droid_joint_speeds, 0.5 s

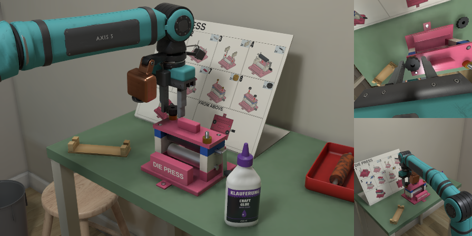R joints 28 7 83 0 90 167, 650 -311 141, 0 0 -100, -26 -97 0, 44. Camera -274 -767 578, 82 40 -41, 43 -90 -1

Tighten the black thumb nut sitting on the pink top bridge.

[0.00, 0.00, 0.00, 0.00, 0.00, -1.96, 0.60]
